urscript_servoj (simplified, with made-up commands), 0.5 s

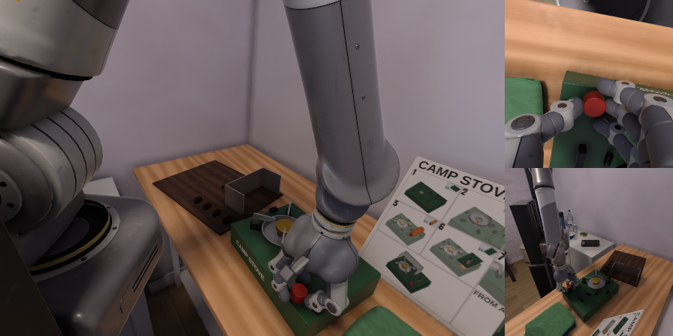R joints 79 24 -1 134 5 30 -144, 152 -352 96, 8 7 -99, 70 70 10, 25, tips 0 -18 174, 30 19 178, 0 30 180, -30 19 177. Torso joints 817. Base. Camera -157 -255 508, 89 4 -46, 7 -100 5
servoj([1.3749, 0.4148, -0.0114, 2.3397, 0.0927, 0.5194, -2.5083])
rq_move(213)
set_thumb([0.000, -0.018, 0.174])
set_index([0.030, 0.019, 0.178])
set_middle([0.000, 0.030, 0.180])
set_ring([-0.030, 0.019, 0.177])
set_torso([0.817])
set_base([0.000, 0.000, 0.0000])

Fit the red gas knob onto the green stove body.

servoj([1.3628, 0.4000, -0.0080, 2.3606, 0.0979, 0.5099, -2.4933])
rq_move(201)
set_thumb([0.000, -0.022, 0.175])
set_index([0.030, 0.023, 0.178])
set_middle([0.000, 0.035, 0.181])
set_ring([-0.030, 0.023, 0.177])
set_base([0.000, 0.000, -0.0004])
